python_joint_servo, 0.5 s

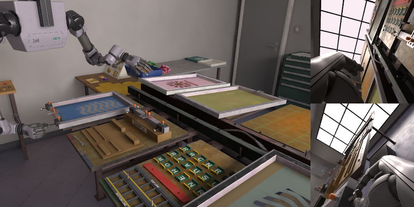R joints -40 7 66 149 -65 -65, 87 -89 11, 36 93 1, 92 -36 -15, 3, tips 14 34 124, 22 61 125, 5 44 73, -11 40 65, -27 38 59. L joints -24 35 132 -11 -51 4, 426 413 282, 42 53 -74, -90 36 -26, 96, tips 15 12 123, 26 -105 124, 5 -106 125, -16 -106 122, -40 -102 103. Torso joints 707. Base. Camera 1378 -776 668, -54 76 -36, 81 58 0
right.servo_j([-0.701, 0.119, 1.155, 2.600, -1.138, -1.139])
right.gripper.move(0.003)
right.move_thumb(0.014, 0.034, 0.124)
right.move_index(0.022, 0.061, 0.125)
right.move_middle(0.005, 0.044, 0.073)
right.move_ring(-0.011, 0.040, 0.065)
right.move_little(-0.027, 0.038, 0.059)
left.servo_j([-0.417, 0.612, 2.306, -0.183, -0.898, 0.066])
left.gripper.move(0.096)
left.move_thumb(0.015, 0.012, 0.123)
left.move_index(0.026, -0.105, 0.124)
left.move_middle(0.005, -0.106, 0.125)
left.move_ring(-0.016, -0.106, 0.122)
left.move_little(-0.040, -0.102, 0.103)
torso.move(0.707)
base.move(0.000, 0.000, 0.000)

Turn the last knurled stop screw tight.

right.servo_j([-0.904, 0.097, 1.666, 1.963, -0.659, -0.014])
right.gripper.move(0.000)
right.move_thumb(0.017, 0.049, 0.119)
right.move_index(0.021, 0.047, 0.120)
right.move_middle(0.005, 0.044, 0.067)
right.move_ring(-0.011, 0.040, 0.060)
right.move_little(-0.027, 0.038, 0.054)
left.servo_j([-0.418, 0.613, 2.306, -0.185, -0.898, 0.068])
